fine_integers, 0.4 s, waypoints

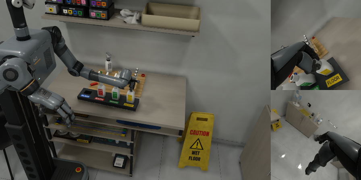R 391 -409 1434, 0 0 -100, 100 0 0, 96, tips 17 -13 122, 29 106 123, 6 107 125, -18 107 121. L 544 401 990, 0 3 -100, -10 -99 -3, 13, tips 17 -30 123, 24 -57 125, 6 -63 124, -14 -43 56. Base. Camera 758 -987 2051, -11 79 -61, 99 16 4
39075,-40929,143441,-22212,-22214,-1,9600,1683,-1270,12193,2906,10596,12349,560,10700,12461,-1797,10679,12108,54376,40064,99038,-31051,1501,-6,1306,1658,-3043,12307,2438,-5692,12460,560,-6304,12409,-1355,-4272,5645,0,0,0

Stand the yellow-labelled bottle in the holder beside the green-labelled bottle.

39066,-40943,143440,-22211,-22216,5,9600,1682,-1267,12195,2905,10594,12350,560,10697,12462,-1797,10676,12109,54411,40041,98606,-31048,1504,-20,10,1744,-3499,12201,2437,-5428,12406,560,-6005,12304,-1340,-4236,5677,-11,0,0
